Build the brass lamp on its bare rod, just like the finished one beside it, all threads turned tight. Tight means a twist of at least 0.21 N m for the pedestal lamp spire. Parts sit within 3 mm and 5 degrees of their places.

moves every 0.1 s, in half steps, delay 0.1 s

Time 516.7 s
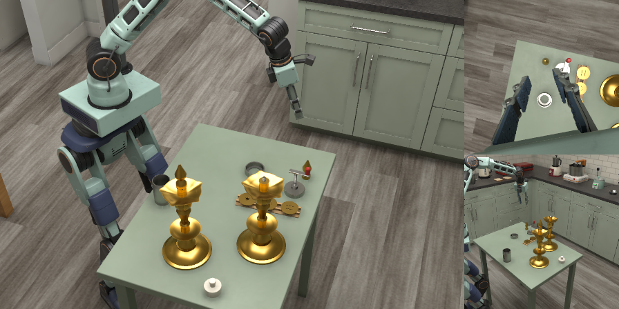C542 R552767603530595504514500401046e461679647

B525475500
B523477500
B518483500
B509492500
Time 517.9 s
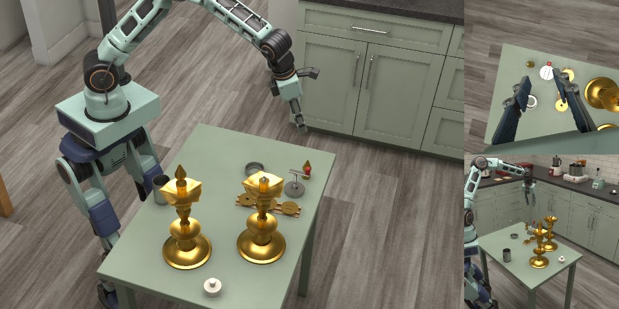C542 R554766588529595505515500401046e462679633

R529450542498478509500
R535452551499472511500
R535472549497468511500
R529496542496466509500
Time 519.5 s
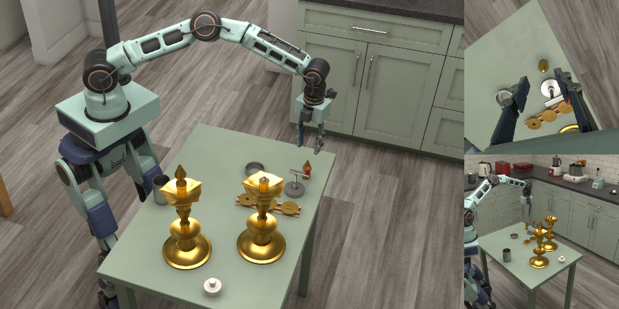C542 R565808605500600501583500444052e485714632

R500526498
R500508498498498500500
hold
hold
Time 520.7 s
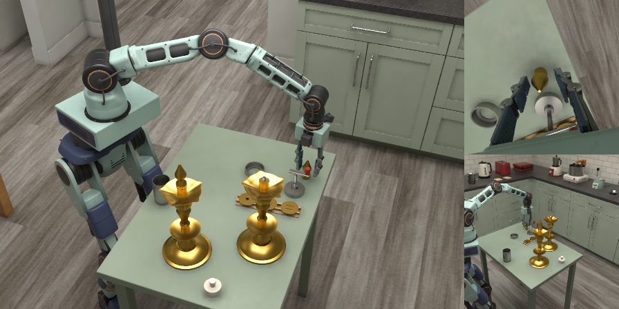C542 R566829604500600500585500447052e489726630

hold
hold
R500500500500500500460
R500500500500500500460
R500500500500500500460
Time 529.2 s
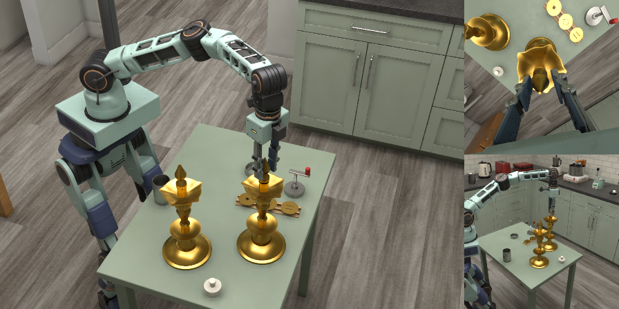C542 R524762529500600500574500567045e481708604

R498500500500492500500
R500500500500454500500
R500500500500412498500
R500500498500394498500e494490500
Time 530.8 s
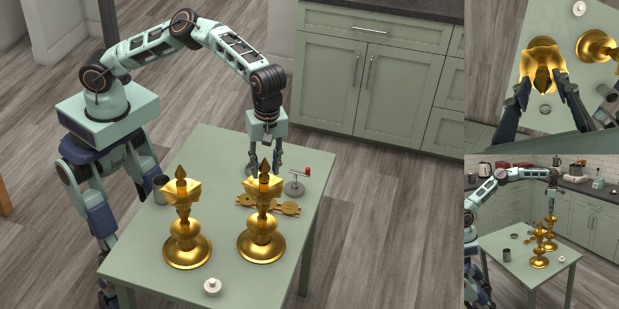C542 R524762529500600500410500457045e474697601

R502500501500390500500
R500500500500390498500e490488494
R498500499500390498500
R499500502500392500500
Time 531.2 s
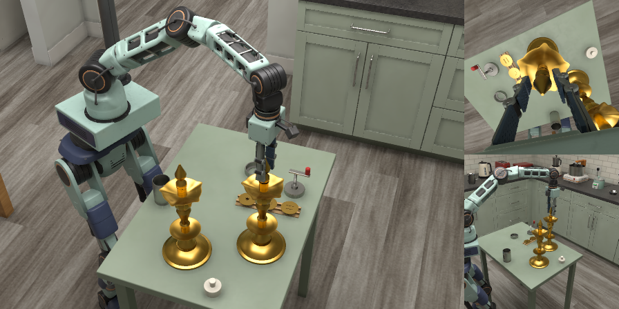C542 R524762529500600500472500404045e471695600

R500500500500390500500
R502500500500388498500e492490492
R500500500500390498500
R500500500500392500500
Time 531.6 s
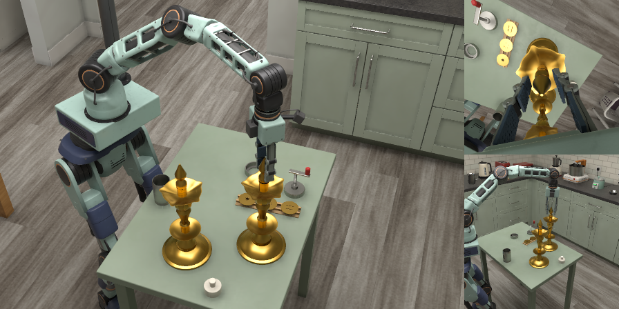C542 R524762529500600500552500415045e469692598

R498498499500390500500
R500500500500390498500e488490493
R500500502500390498500
R500500502500390498500
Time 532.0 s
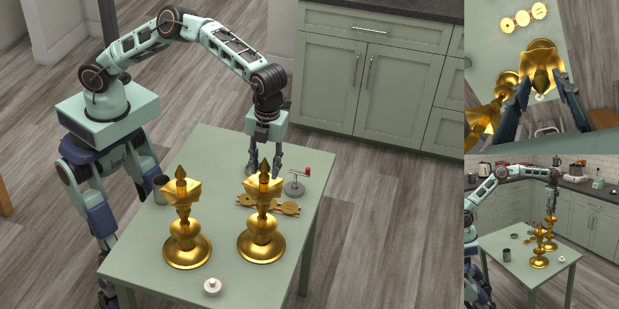C542 R524762529500600500598500482045e466690595

R500500498500398498500
R500500498500436500500
R500500500500478500500
hold
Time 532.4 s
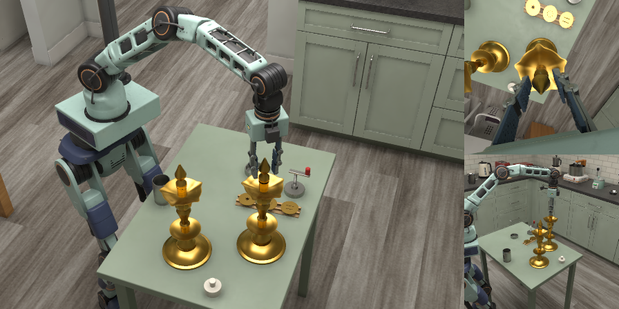C542 R524762529500600500595500531045e464689593

R500500502500502500460
R500500500500502500460
R500500500500500500460
R500500500500500500463
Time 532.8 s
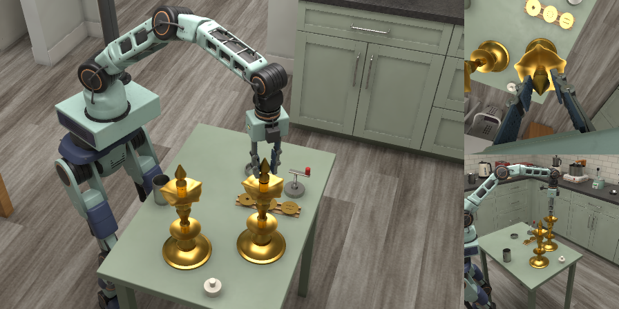C542 R524762529500600500595500530030e464689593

hold
hold
hold
hold
R502498501500546500500e511506512
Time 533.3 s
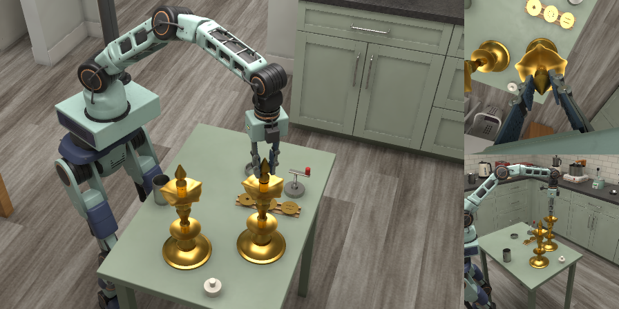C542 R524762529500600500595500530030e464689593

R502500501500592500500
R502500501500608500500
R502500501500610502500
R502500501500612502500e516514513
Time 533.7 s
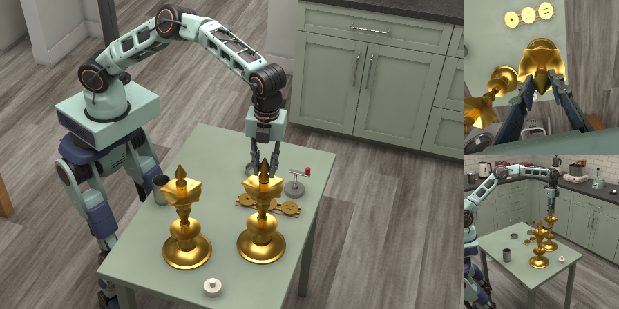C542 R524762529500600500590500456030e467690596

R502500501500610502500
R502500501500610502500
R502500501500612502500
R502500501502610501500e518518506
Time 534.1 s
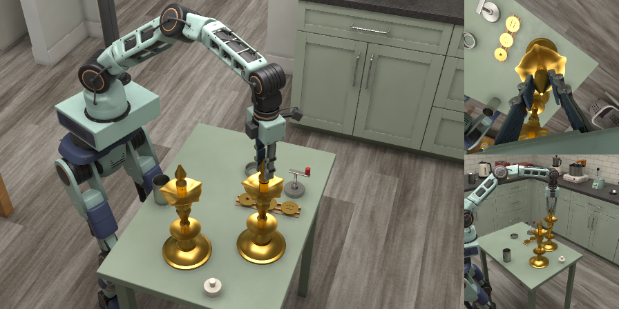C542 R524762529501600499527499404030e469692599

R502500501502610501500
R502500501502608501500
R502500501502608501500
R502500501502610501500e514518505
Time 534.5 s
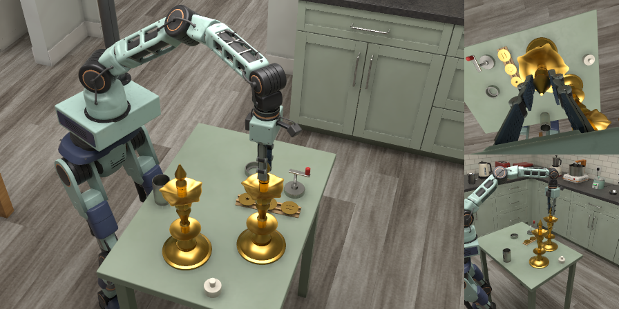C542 R524762529500600499447499415030e472695600

R502500501502610500500
R503500503502610500500
R503500503502610500500e514518505
R503500503502612500500
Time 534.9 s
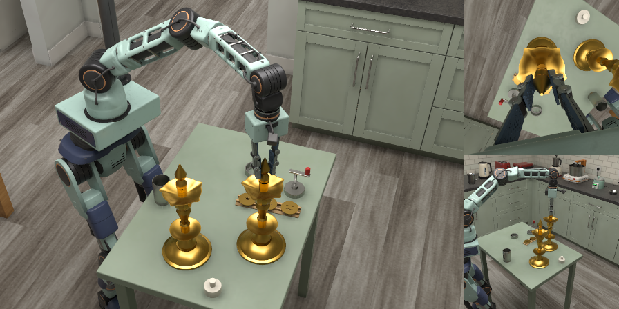C542 R524762529500600500402500482030e475699602

R503500503502612500500
R503500503500610500500
R505500503500608500500e512516505
R505500503502610500500
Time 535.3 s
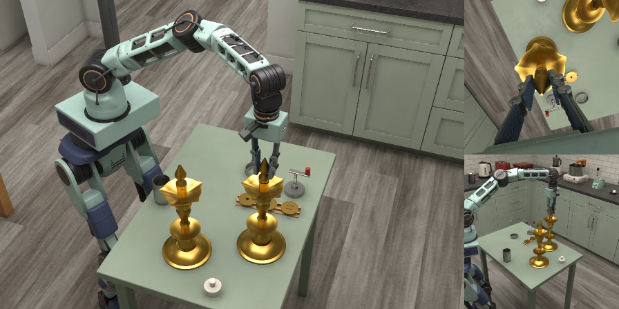C542 R523762529500600500421500561030e477701603

R505500503502610501500
R505500503502610501500e511518501
R505500503502610501500
R504500501502612501500
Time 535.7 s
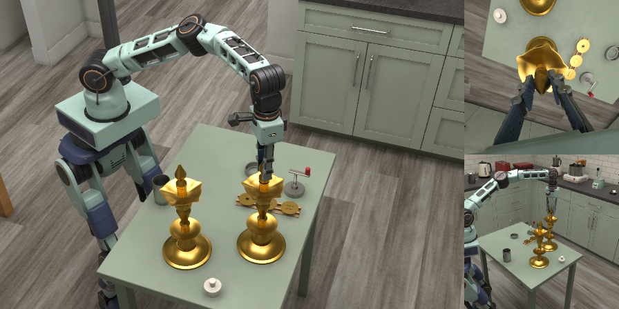C542 R524762529500600499492501600030e479704604

R502500501502610501500e505516497
R502500501502610500500
R504500501502602500515
R504500501502566500500
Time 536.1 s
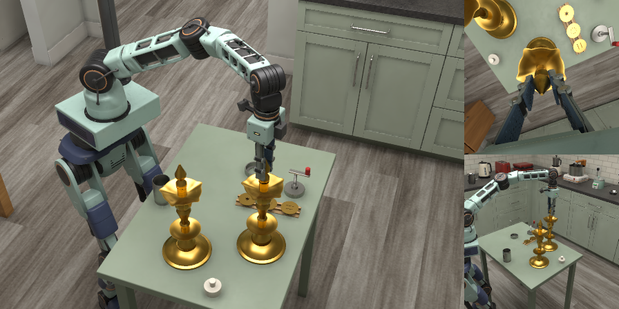C542 R523762529500600499567501574030e480707604

hold
hold
R500500498500492500500e502506500
R500500498500454500500e500502498
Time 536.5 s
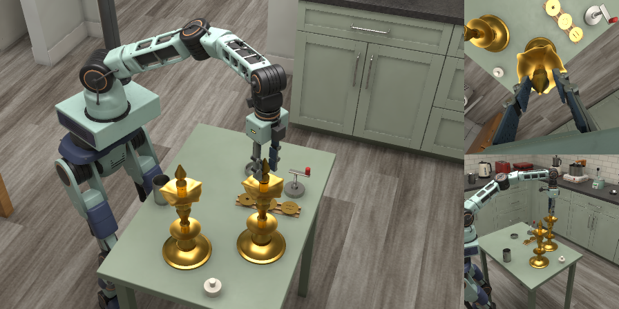C542 R524762529500600500573500569045e481708604

R500500500500412500500
R500498500500392498500
R498500500500390498500e496488499
R498500500500390500500
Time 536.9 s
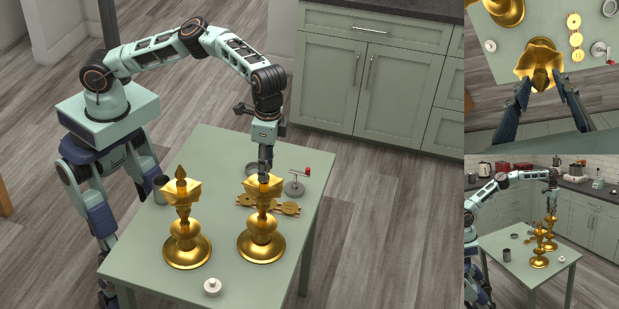C542 R524762529500600500507500600045e479705604

R500500500498390500500
R500500500500390498500
R500500500500390498500e493490498
R500500498500392500500
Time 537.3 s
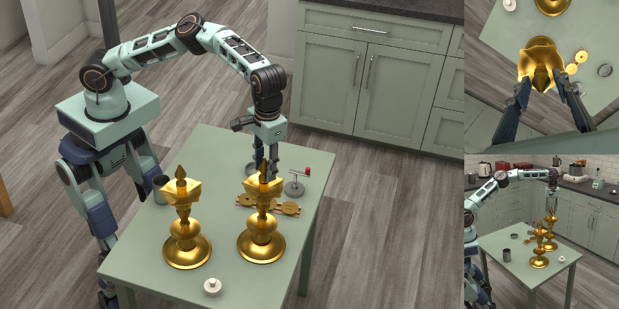C542 R524762529500600500431500573045e477702603

R502500501500388500500
R500498500500390498500
R498500500500390498500e492486500
R498500500500390498500
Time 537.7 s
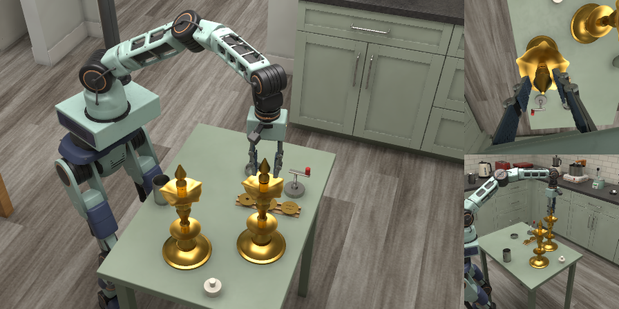C542 R524762529500600500400500498045e475699602

R500502500500388500500
R500500500498390500500e490490494
R500498500500390498500
R500500502500390498500
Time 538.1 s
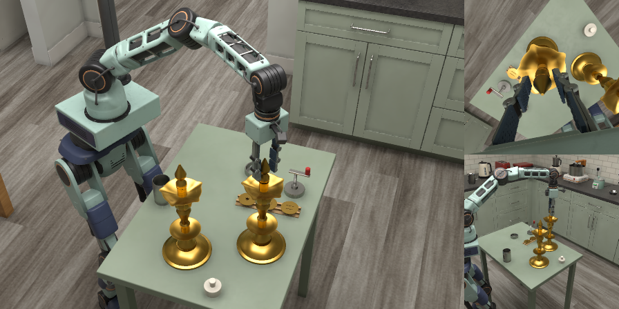C542 R524762529500600500435500424045e473696600

R500498498500388498500e490488494
R500500500500390500500
R502500501500390500500
R500500500498390499500
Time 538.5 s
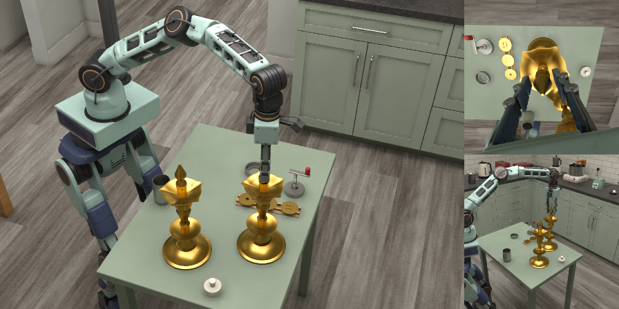C542 R524762529500600501513501401045e470694598

R498500500500390498500e488488495
R498500500500390500500
R500500498500390498500
R500500500500390498500
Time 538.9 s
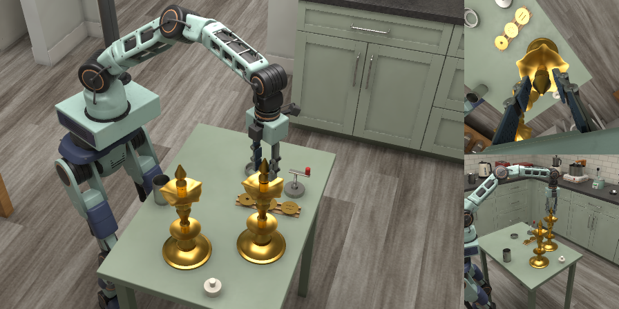C542 R524762529500600500582500443045e467691596

R500500500500388498500e490494492
R502500501500390498500
R500500500500396500500
R498498499498436500500
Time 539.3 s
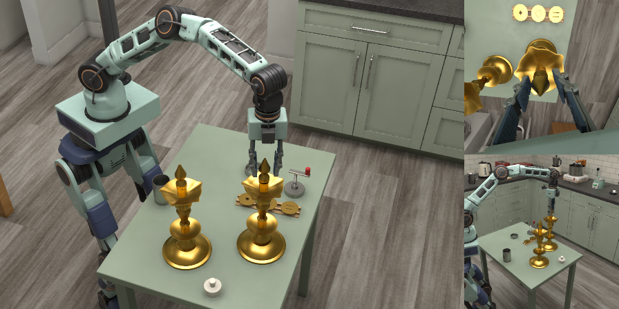C542 R524762529500600500598500521045e465690594

R500500500
hold
R500500500500500500460
R500500498500500500460
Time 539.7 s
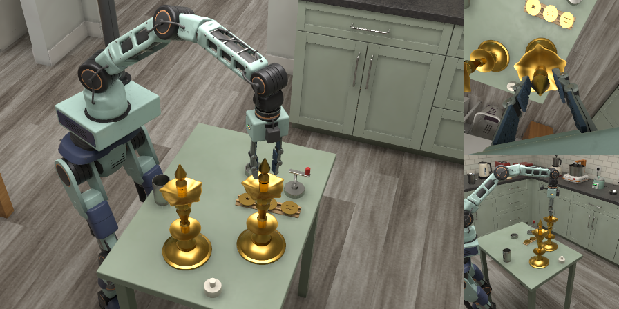C542 R524762529500600500595500531044e465689594

R500500500500500500460
R500500500502500500465
hold
hold
